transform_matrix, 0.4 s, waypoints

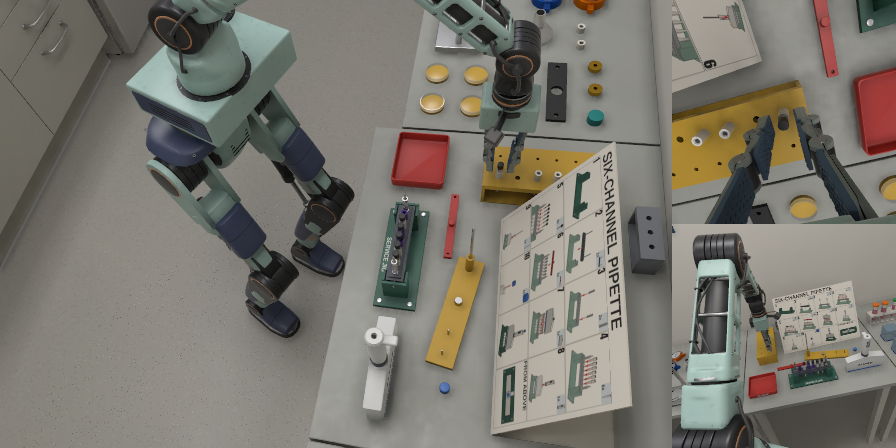R 571 161 110, 0 0 -100, -93 -37 0, 26. Base. Camera 808 -535 1079, -38 37 -85, 83 55 -13
matrix: 0.369 -0.929 -0.003 0.571 -0.929 -0.369 0.004 0.161 -0.005 0.001 -1.000 0.110; gripper: 0.026
base: 0.000 0.000 0.000

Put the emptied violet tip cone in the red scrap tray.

matrix: 0.369 -0.930 -0.002 0.570 -0.930 -0.369 0.005 0.155 -0.005 0.000 -1.000 0.136
